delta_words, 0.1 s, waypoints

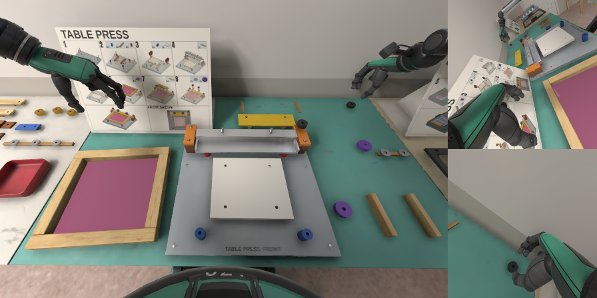R 485 357 504, 0 100 -1, 3 1 100, 40, tips 15 19 124, 24 74 125, 6 75 125, -10 40 66, -21 39 60. L -321 283 337, -1 100 0, -97 -1 -26, 82, tips 14 2 124, 24 -95 125, 7 -95 125, -10 -40 66, -21 -39 59. Base. Head 0 46. Camera 439, 0 82 57, 100 0 0

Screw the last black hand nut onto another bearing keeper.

R right 14 down 22 away 9 tipaway 1 ccw 1 open 1t500500500i500500500r500501500l500500500 L near 1 tipaway 0 open 1t500500500i500500500m500500500r500500499l500500500 B500500500 E500497
